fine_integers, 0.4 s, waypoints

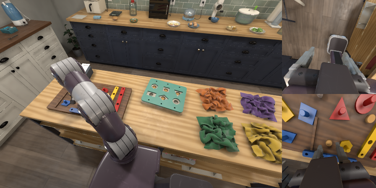R 447 -454 81, 3 -7 -100, -90 -44 1, 44. L 317 231 186, 0 0 -100, 0 -100 0, 94. Base. Head -78 51. Camera -43 -75 752, 13 -61 -78, -98 -21 0
44739,-45421,8084,26266,-16424,882,4426,31690,23132,18630,31411,-1,-29,9400,0,0,0,-13626,8957

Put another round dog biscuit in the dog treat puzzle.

44748,-45315,4226,26267,-16425,898,4426,31698,23114,18631,31415,0,-27,9400,26,-1,0,-13617,8957
